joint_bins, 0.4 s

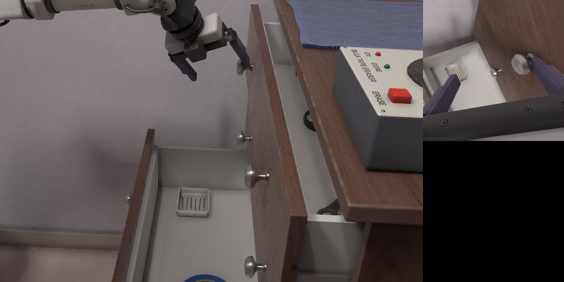R joints -44 74 85 105 -46 -73 87, 868 -100 712, 63 -11 -77, 37 -82 42, 110. Torso joints 451. Camera 64 -730 1125, 68 54 -50, 64 -77 5

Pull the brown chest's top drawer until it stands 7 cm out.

126 128 128 130 128 128 128 255 128
